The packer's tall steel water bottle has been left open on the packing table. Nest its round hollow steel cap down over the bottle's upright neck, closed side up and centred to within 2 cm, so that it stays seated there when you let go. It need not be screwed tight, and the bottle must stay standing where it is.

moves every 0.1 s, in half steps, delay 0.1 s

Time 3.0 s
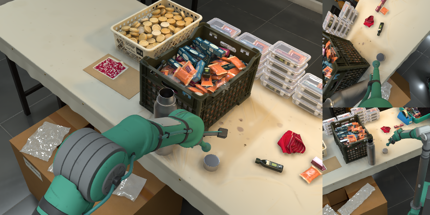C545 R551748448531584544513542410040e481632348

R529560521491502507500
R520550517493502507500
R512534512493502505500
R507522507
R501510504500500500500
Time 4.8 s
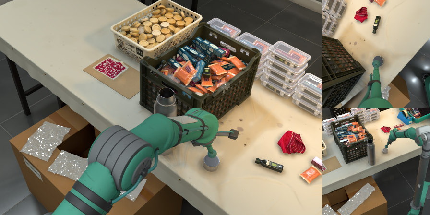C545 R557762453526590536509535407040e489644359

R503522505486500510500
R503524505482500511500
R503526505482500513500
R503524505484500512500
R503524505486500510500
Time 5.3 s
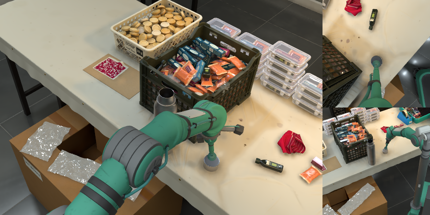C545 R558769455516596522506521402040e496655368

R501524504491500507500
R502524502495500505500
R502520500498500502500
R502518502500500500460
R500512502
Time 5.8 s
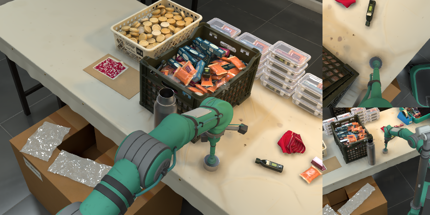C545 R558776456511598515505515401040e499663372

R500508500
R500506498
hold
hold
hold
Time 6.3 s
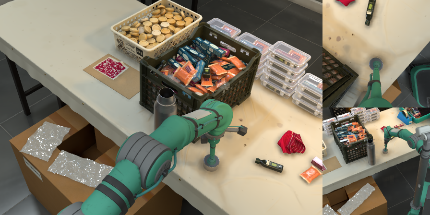C545 R558777456511598515505515401000e499664373

hold
hold
R500496500
R500482500e498484500
R502464500e498470498
R502456500e498464498
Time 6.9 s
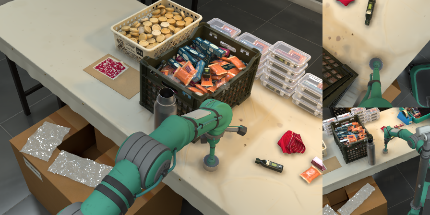C545 R558775456511598515505515401000e499661372

R502466500e500470500
R502472500e500472500
R502474500e500472500
R500476500e500472500
R500486500e502478502
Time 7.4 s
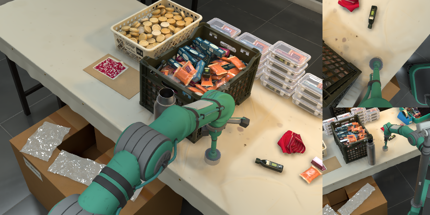C545 R559766456511598515505515401000e499653372

hold
hold
hold
hold
R501488496
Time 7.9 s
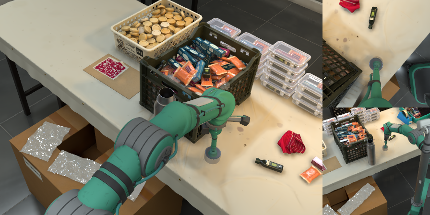C545 R558765456511598515505515401000e499652373

R499476494500498498500
R495454491
R490434488500496500500
R482416485500494502500
R476406484498492502500
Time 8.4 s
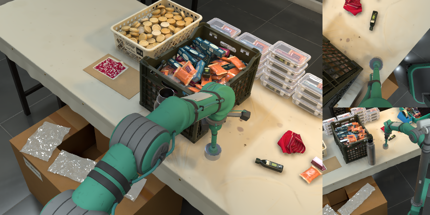C545 R556754454511598516507515401000e496642368

R472402487498492502500
R467402489497492504500
R463404492497490504500
R458406495498490502500
R453410503498490502500
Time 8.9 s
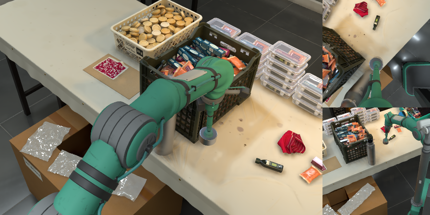C545 R547728451508598515515514402000e488627361

R448412508497490504500
R441420513497490504500
R436424518498490502500
R431432527500492502500
R429444537500492502500
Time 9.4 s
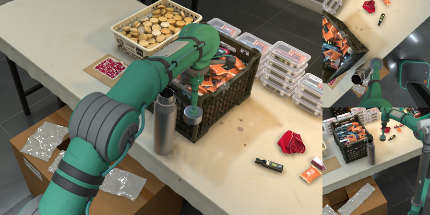C545 R531705455506599514524512404000e480621360

R433466542500492502500
R442480545500494502500
R457494544500496502500
R472502538
R486504526
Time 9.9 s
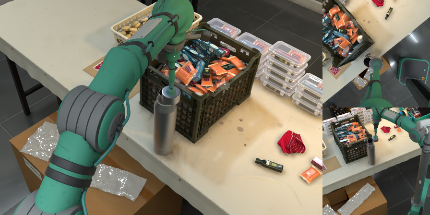C545 R515699466504599513529511405000e476625368

R495502517
hold
R501502504502498500500
hold
hold
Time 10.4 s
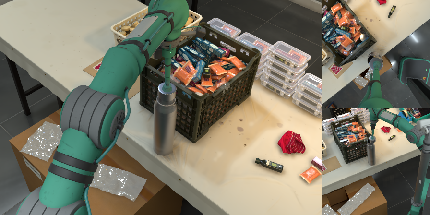C545 R514700469504599514530512405000e476627370

hold
hold
hold
R504500501
hold
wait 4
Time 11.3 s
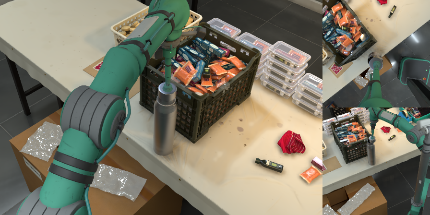C545 R514700469504599514530512405000e476627370

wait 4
R502498502
R501498506
R501500508
R500500510
R500500510
R502500511
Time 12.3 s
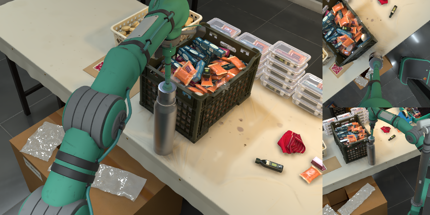C545 R514700472504599513530512405000e476629372

R502498511
R500500510
R500502510
R500502510
R501506508
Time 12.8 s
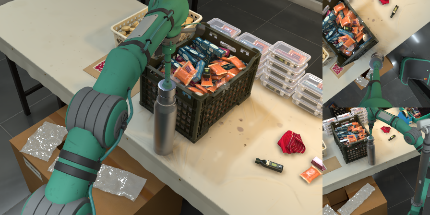C545 R514701474504599514530512405000e477632375

R501506506
R501506504
R502508502
R502510500
R502510500
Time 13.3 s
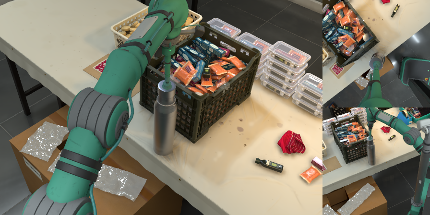C545 R514703475504599514530512405000e477633375

R502510500
R502510498
R502510498
R500510500
R500508500
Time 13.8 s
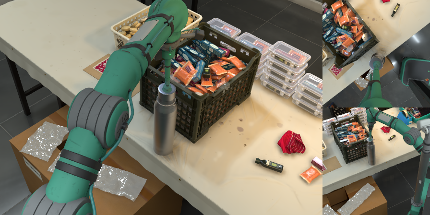C545 R514706475504599514530512405000e477633375

R502508500
R502508500
R502510500
R502506500
hold
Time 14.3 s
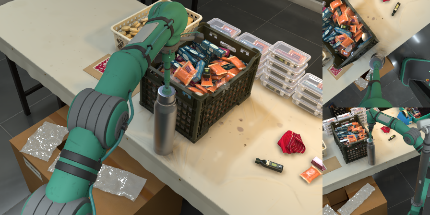C545 R514708475504599514530512405000e477633375

hold
R502504500500500500530
hold
hold
hold
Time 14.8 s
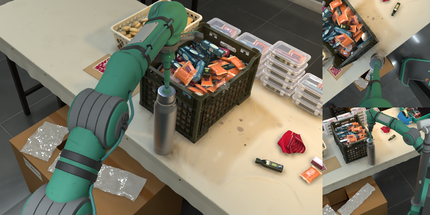C545 R514709476504599513530511405040e477634376

hold
hold
R501496496
R501490496
R499482494
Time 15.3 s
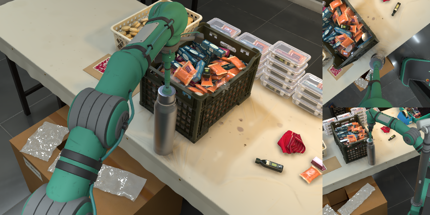C545 R514708476504599513530512405040e477633375

R497470491504500499500
R498460489509500497500
R496456487515500494500
R494460485522500491500
R493458483526500488500e468422420
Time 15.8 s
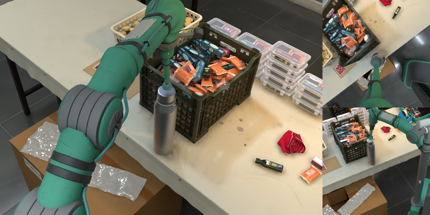C545 R514700474507597522530519407040e474626369

R491460478528502488500e467424416
R490464476528502488500e467430416
R488468472528500488500
R489472470526500490500
R489478468519500493500
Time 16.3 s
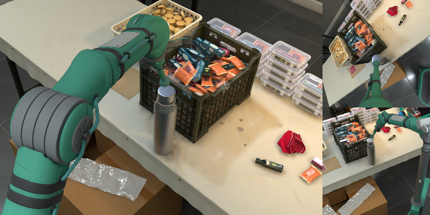C545 R511690467518586548533541415040e463604342

R492484474513500494500
R495490481509500497500
R498494489
hold
hold
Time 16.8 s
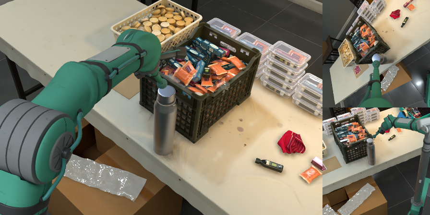C545 R509688463520582554534546418040e461601334

hold
hold
hold
R499496496
hold
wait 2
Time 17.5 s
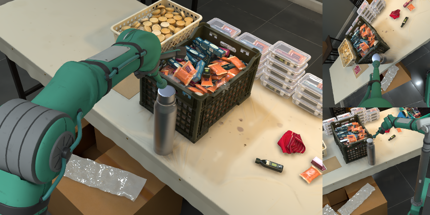C545 R509688462520582554534546418040e461601334

hold
hold
hold
hold
hold
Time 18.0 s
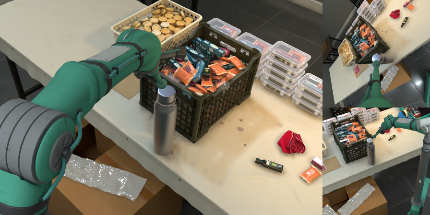C545 R509688463520582554534546418040e461601334

hold
hold
hold
hold
hold
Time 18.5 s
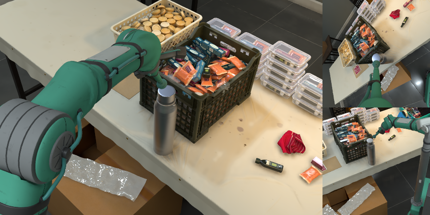C545 R509688463520582554534546418040e461601334

done
